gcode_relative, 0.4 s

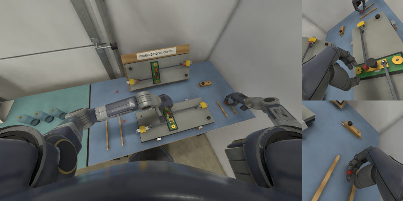R 459 -561 28, 8 2 -100, 96 26 8, 6, tips 15 34 124, 24 56 125, 6 54 125, -9 41 59, -21 40 53. L 375 -92 110, 5 -7 -100, -51 85 -8, 24, tips 15 -27 124, 24 -66 125, 7 -66 126, -10 -40 66, -21 -39 59. Base. Head 0 60. Camera 100 -3 691, 50 0 -87, 0 -100 0

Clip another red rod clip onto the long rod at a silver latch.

T1 G91 G1 X-0.8 Y4.4 Z44.4 A0.0 B0.0 C0.0 S0.0
T1 M100 (middle) -0.4 1.1 0.3
T1 M100 (ring) -0.9 1.1 -0.7
T2 G91 G1 X45.3 Y84.1 Z2.4 A-0.1 B-0.1 C3.0 S24.4
